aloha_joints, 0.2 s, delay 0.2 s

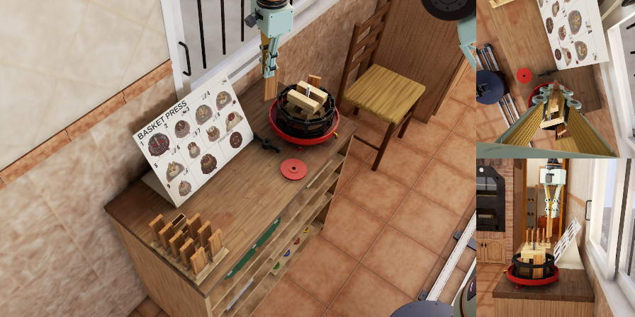R joints 3 47 64 0 70 -68, 988 -51 1196, 0 1 -100, 90 -43 0, 11. Torso joints 216. Camera 375 819 2051, 41 -47 -78, -77 -64 -1
[0.055, 0.815, 1.114, 0.005, 1.214, -1.182, 0.06, 0.216]

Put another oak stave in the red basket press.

[0.155, 0.834, 1.033, -0.002, 1.272, -1.183, 0.00, 0.216]
